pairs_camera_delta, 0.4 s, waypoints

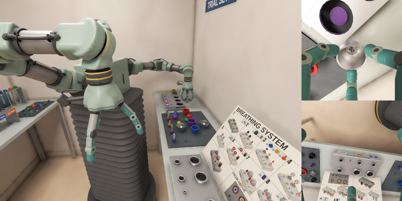R -111 94 426, 5 92 39, 31 -39 87, 142, tips 0 -82 147, 71 41 147, -71 41 147. L 299 -15 1280, 5 92 39, 22 -39 89, 44, tips 0 30 146, 25 -15 146, -26 -15 146. Base. Camera 583, -5 -92 -39

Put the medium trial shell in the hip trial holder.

R: position x=+0 y=+1 z=-1 | L: position x=-37 y=-37 z=+96 rotation rx=+0.7 ry=+8.1 rz=+3.9 grip=-14 thumb thumb_x=+0 thumb_y=-12 thumb_z=-4 index index_x=-15 index_y=+11 index_z=-7 middle middle_x=+14 middle_y=+8 middle_z=-6 | base forward=+0 left=+0 turn_left=+0.0
